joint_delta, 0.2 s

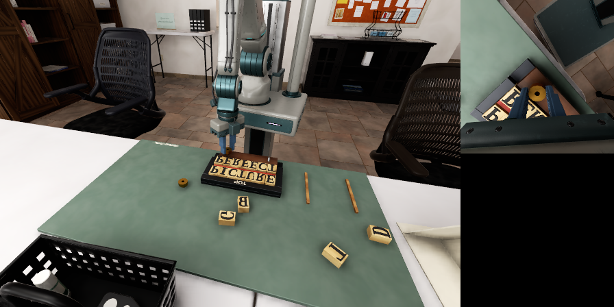R joints 0 27 3 144 -8 9 -52, 358 12 64, 0 0 -100, -88 47 0, 29. Torso joints 495. Base. Camera 927 263 476, -75 -32 -57, -40 92 1

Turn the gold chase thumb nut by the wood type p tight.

R446499440500673501640471 B500500500
